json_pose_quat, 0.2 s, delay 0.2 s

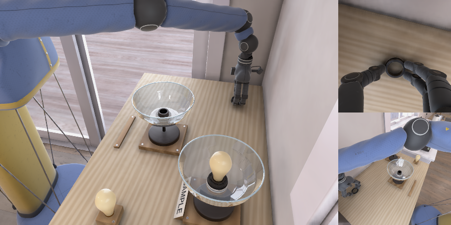R 985 135 23, -1 0 -100, -1 -100 0, 45, tips 0 -34 176, 15 33 178, -15 33 178. Base. Camera 743 -850 713, -6 78 -63, 100 7 -1
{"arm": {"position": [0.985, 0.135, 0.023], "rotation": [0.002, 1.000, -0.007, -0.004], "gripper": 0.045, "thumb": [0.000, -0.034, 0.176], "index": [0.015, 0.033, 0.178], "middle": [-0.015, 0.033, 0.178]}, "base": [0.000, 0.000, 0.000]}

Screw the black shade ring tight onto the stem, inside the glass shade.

{"arm": {"position": [0.971, 0.122, 0.064], "rotation": [0.002, 1.000, 0.011, -0.003], "gripper": 0.029, "thumb": [0.000, -0.022, 0.173], "index": [0.015, 0.024, 0.176], "middle": [-0.015, 0.023, 0.176]}}
